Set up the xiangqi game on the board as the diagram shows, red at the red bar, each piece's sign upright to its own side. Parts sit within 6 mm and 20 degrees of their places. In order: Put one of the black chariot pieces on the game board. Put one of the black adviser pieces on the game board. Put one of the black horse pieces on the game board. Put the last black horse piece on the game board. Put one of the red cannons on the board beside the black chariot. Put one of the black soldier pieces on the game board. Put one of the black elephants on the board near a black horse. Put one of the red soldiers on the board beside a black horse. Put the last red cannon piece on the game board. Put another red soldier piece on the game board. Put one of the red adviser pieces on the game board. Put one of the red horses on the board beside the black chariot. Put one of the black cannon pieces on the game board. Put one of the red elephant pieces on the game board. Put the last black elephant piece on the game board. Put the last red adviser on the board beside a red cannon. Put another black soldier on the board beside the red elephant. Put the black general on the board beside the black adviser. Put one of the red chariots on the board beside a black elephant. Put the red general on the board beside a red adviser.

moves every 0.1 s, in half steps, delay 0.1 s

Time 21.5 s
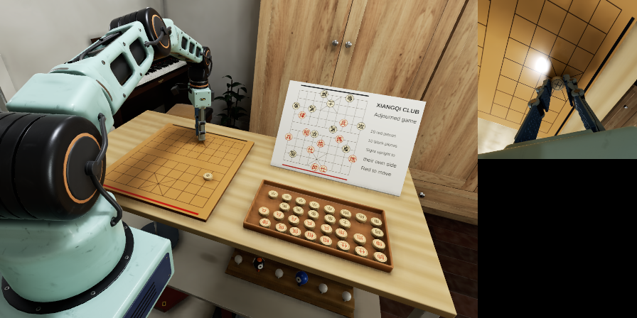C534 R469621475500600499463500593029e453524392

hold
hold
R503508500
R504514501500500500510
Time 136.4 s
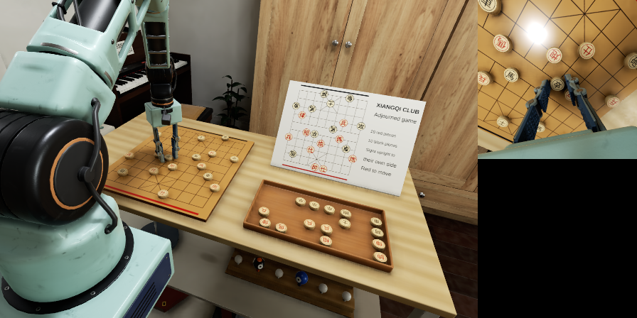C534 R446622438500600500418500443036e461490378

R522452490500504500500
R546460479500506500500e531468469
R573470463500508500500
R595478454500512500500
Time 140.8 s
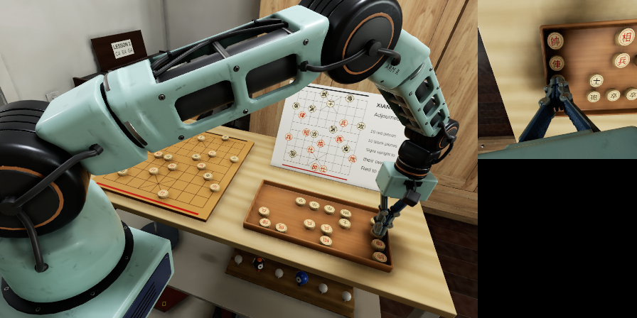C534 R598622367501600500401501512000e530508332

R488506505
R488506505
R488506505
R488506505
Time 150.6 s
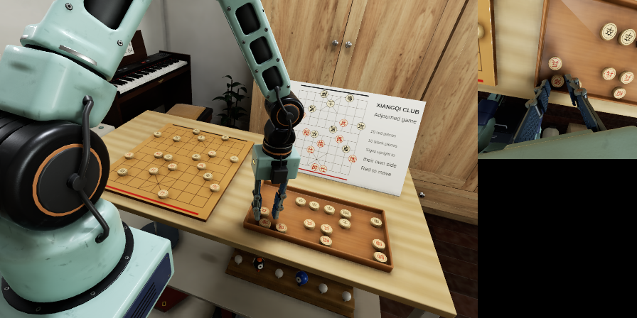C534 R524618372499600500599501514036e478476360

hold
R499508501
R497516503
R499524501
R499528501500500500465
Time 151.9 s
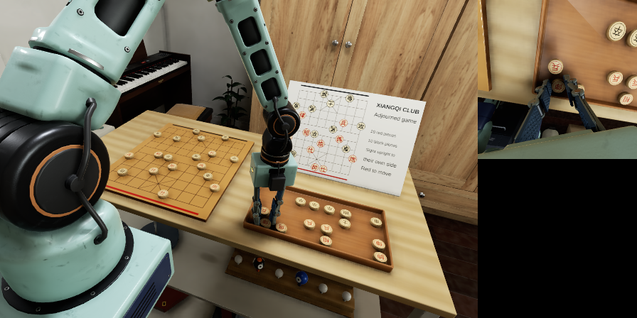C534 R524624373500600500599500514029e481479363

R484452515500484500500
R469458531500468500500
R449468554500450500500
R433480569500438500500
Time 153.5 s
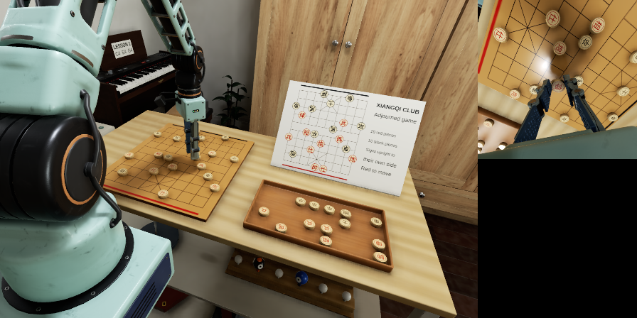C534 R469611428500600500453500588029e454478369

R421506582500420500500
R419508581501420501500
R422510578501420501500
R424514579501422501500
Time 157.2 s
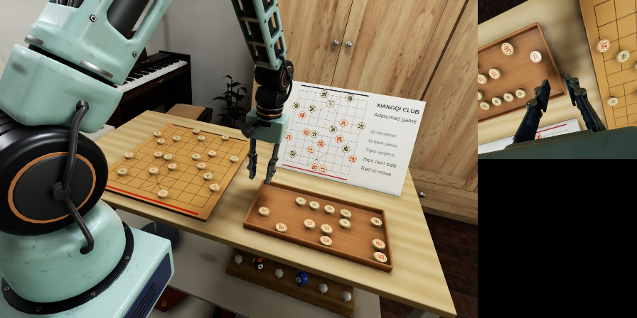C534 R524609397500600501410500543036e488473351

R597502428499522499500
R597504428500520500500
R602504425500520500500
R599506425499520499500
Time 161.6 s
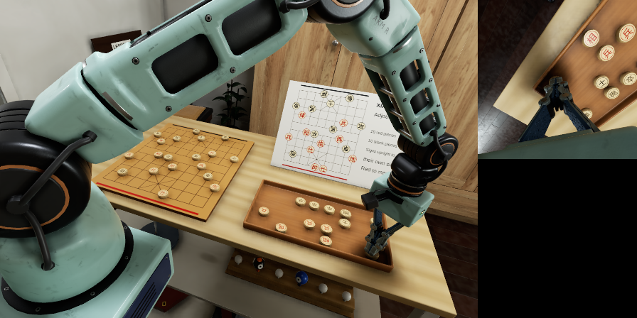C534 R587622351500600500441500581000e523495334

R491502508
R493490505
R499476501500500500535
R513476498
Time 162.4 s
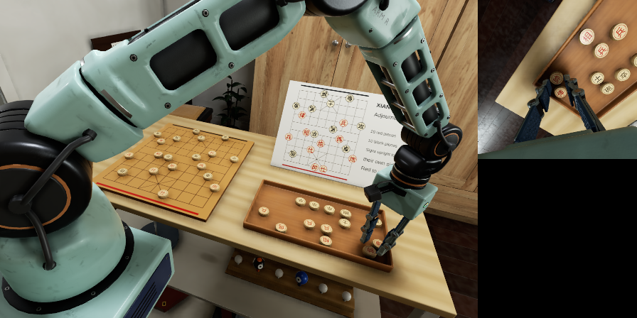C534 R588619352500600500441500581036e522494334

hold
R500520500
R500536500500500500465
R500530500
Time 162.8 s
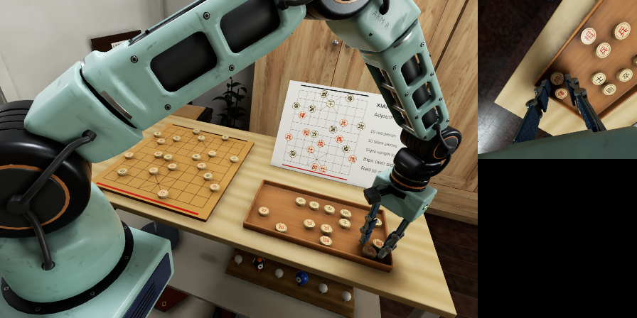C534 R587621352500600500441500581035e522495334

hold
hold
R500482500
R496460502500498500500
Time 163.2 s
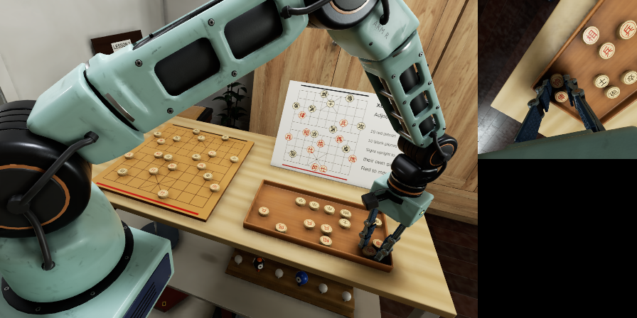C534 R587623352500600500441500581030e524497334

R479450508500486500500
R454454515500472500500
R425464524500458500500
R404476529499446501500
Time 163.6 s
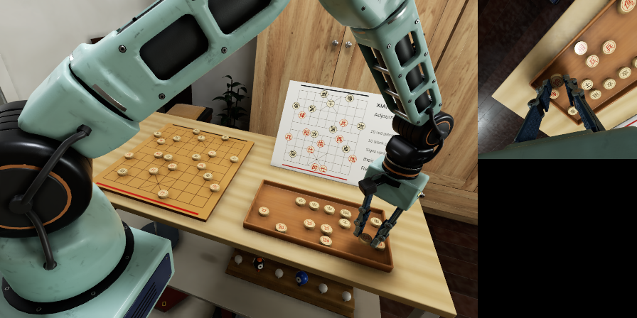C534 R581613354501600500430500571029e518488333

R389484534499436501500
R384488536499432501500
R383492535499430501500
R386496535500430503500
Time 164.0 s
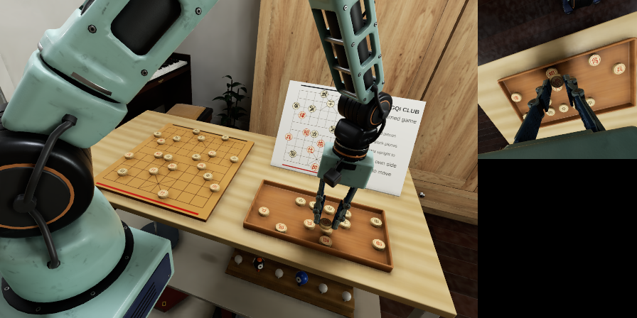C534 R556610362501600500404501530029e507476332

R384496536500432503500
R386496535499432501500
R384498536499430501500
R384498536500432503500
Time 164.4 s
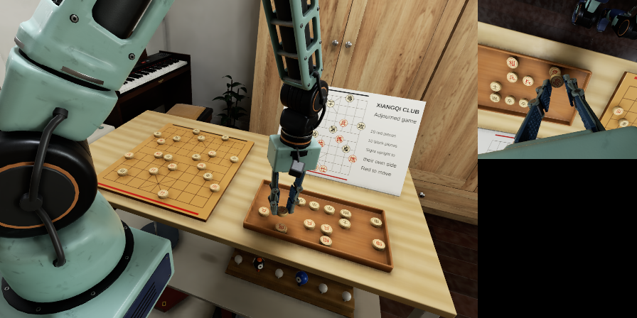C534 R530609369501600500403501477029e496468333

R382500536500432503500
R384500536501432501500
R382500536501430501500
R383502535499430501500
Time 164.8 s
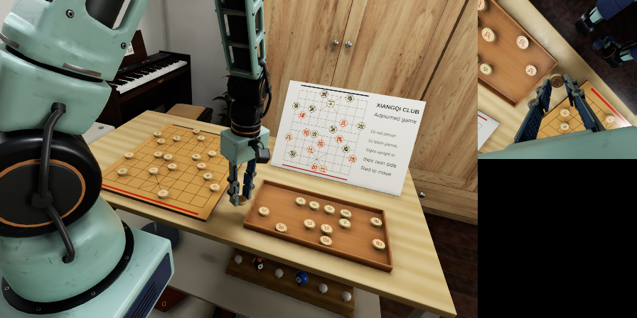C534 R504609377501600500429501430029e487464335

R386502535499432501500
R382504536500430503500
R384504536501432501500
R384506533501432501500
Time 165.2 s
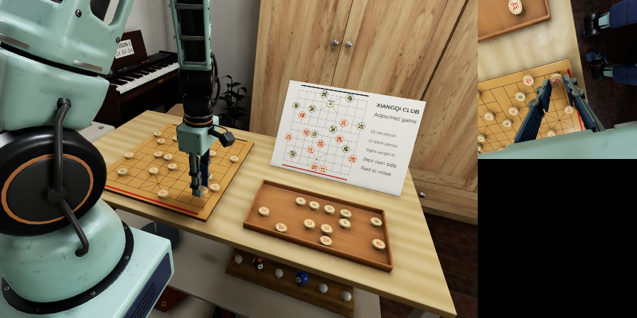C534 R478610384501600500474500403029e479463341

R384508533500432503500
R386512535499432501500
R401516529500440500500
R419518524501450501500
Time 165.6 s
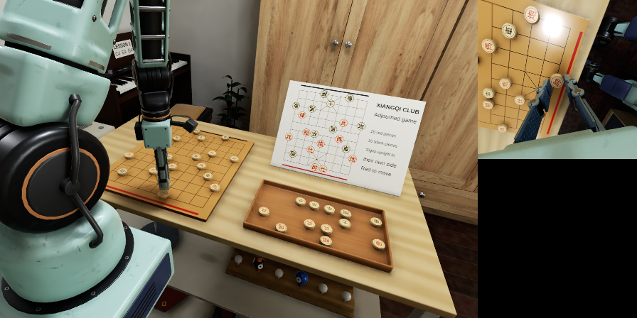C534 R453612392501600499526499404029e471466350

R444524517500464503500
R465530512500476503500
R485534505501488501500
R496532502
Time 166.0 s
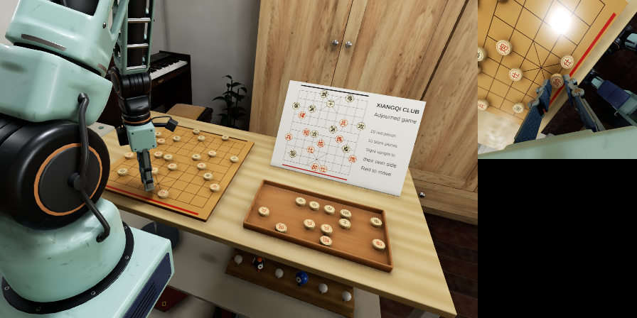C534 R442618395500600500549500413029e467471359

R501524499
R501516499500500500510
R500506500500500500506
hold
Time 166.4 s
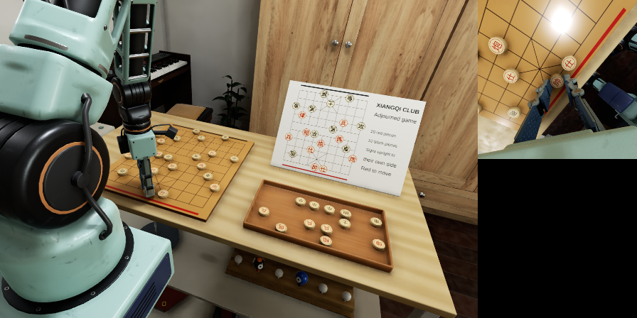C534 R442622395500600500550500413031e466474363

hold
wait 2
R500476500
R503454500500500500540
R514450494500500500540
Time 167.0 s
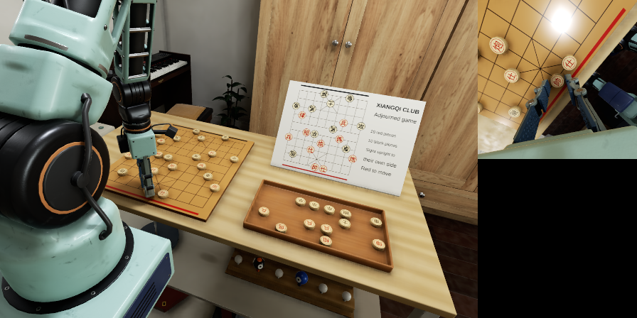C534 R442620395500600500550500413036e466473362

R525454487500500500540
R541454481500500500540
R554452473500500500540
R566452468500500500540
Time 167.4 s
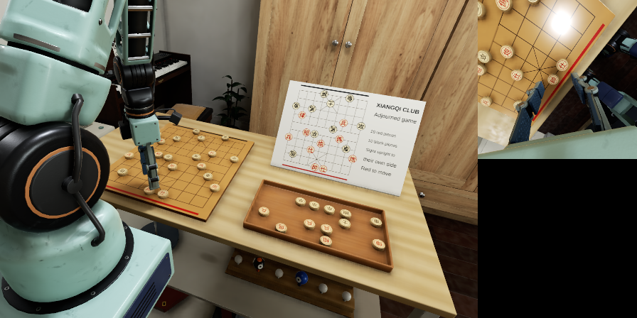C534 R447610392500600500550500413069e471466351

R576456463499500501540
R572466465499500501540
R568474469
R554484473
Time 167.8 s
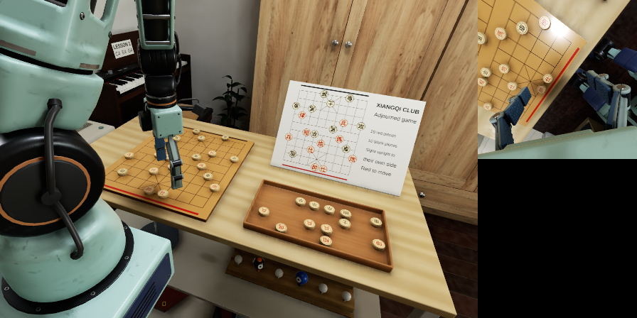C534 R461601386500600501550501413119e476459334

R543490479
R523496489
hold
hold
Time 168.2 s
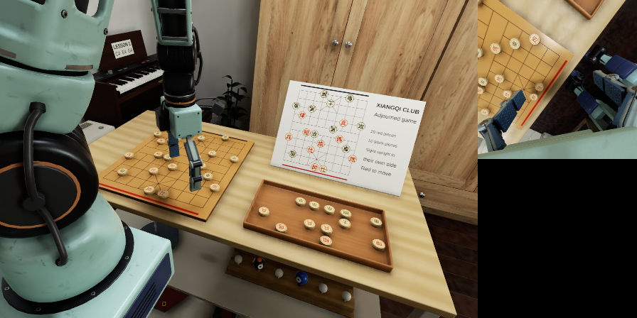C534 R472597380499600500550501413138e477457328

hold
hold
hold
hold
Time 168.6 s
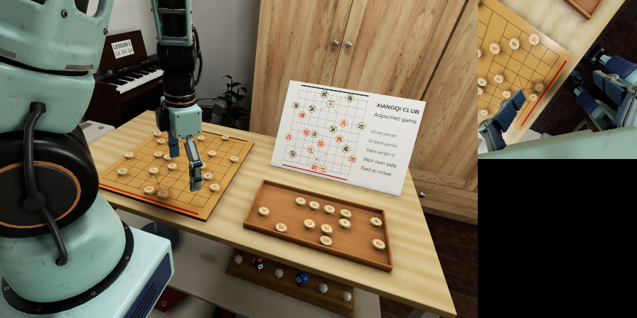C534 R472597380500600500550500413138e477457328

hold
hold
hold
hold
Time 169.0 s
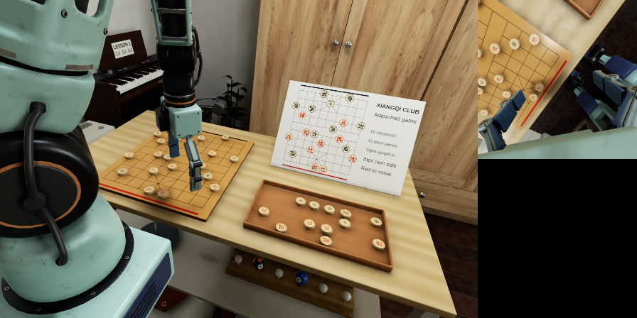C534 R472597380500600500550500413138e477457328

hold
hold
hold
hold
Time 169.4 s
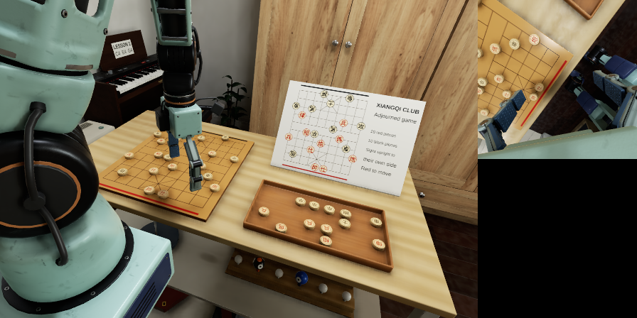C534 R472597380500600500550500413138e477457328

done
